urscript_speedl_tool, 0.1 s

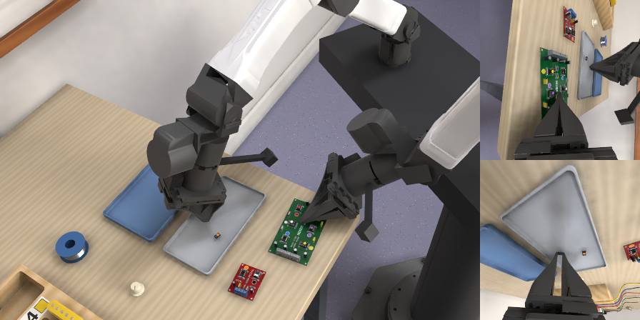R -135 750 524, -38 91 -16, 37 -1 -93, 9. L 40 758 509, -80 59 5, -58 -80 18, 0. Camera 771, -7 76 65, 100 10 0

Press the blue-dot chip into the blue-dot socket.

speedl(in_tool([0.000, 0.000, 0.000, 0.00, 0.00, 0.00]), a=5) # right
rq_move(255) # right
speedl(in_tool([0.000, 0.000, 0.000, 0.00, 0.00, 0.00]), a=5) # left
rq_move(255) # left
